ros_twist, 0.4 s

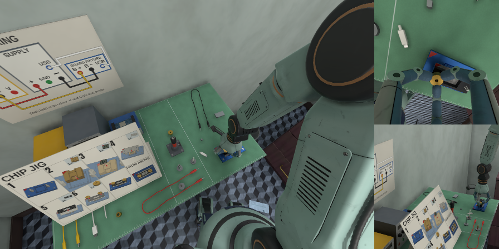R 299 72 39, 0 0 -100, 48 -88 0, 19, tips 0 -18 132, 16 8 132, -15 9 131. Base. Camera 38 219 709, 49 7 -87, 13 -99 0

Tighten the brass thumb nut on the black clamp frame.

twist: {linear: {x: 0.000, y: 0.000, z: 0.000}, angular: {x: 0.00, y: 0.00, z: -0.30}}
gripper: {position: 0.004}
thumb: {thumb_x: 0.000, thumb_y: 0.000, thumb_z: 0.000}
index: {index_x: 0.000, index_y: 0.000, index_z: 0.000}
middle: {middle_x: 0.000, middle_y: 0.000, middle_z: 0.000}
cmd_vel: {linear: {x: 0.000, y: 0.000}, angular: {z: 0.000}}
